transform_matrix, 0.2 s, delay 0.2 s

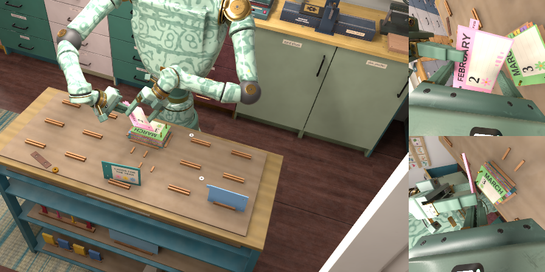R 408 -55 194, -55 53 -64, 46 -45 -77, 3. L 402 -11 172, 44 -47 -77, -54 55 -64, 95. Base. Camera 1346 463 1166, -68 -15 -72, -31 95 10
right matrix: 0.700 0.458 -0.548 0.408 0.714 -0.451 0.535 -0.055 -0.002 -0.766 -0.643 0.194; gripper: 0.003
left matrix: -0.721 -0.539 0.436 0.402 -0.693 0.547 -0.470 -0.011 0.015 -0.640 -0.768 0.172; gripper: 0.095
base: 0.000 0.000 0.000

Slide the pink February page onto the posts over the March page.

right matrix: 0.700 0.459 -0.548 0.408 0.714 -0.452 0.534 -0.055 -0.003 -0.765 -0.644 0.194; gripper: 0.024
left matrix: -0.720 -0.539 0.436 0.402 -0.693 0.547 -0.469 -0.010 0.015 -0.640 -0.768 0.172; gripper: 0.094
base: 0.000 0.000 0.001
